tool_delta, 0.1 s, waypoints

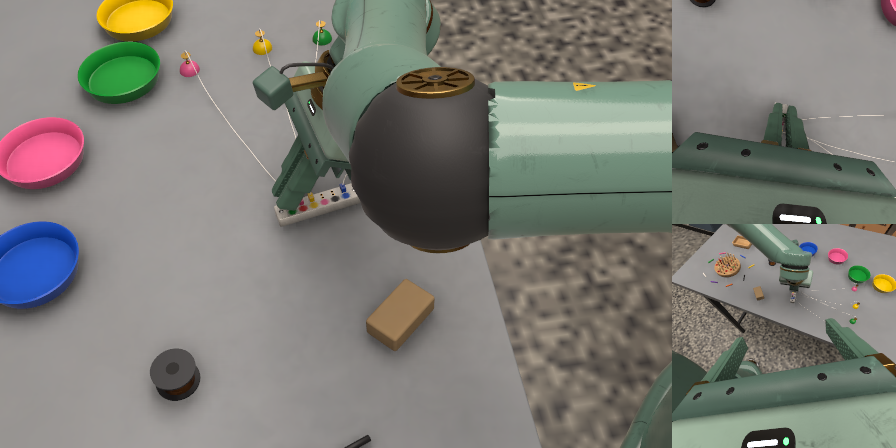R 226 334 638, -65 65 -39, -62 -15 77, 110. L -87 590 514, -49 85 -16, -32 -1 95, 7. Camera 623, -5 78 62, 100 7 0

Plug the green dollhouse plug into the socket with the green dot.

R500500501 L498500505501499500493
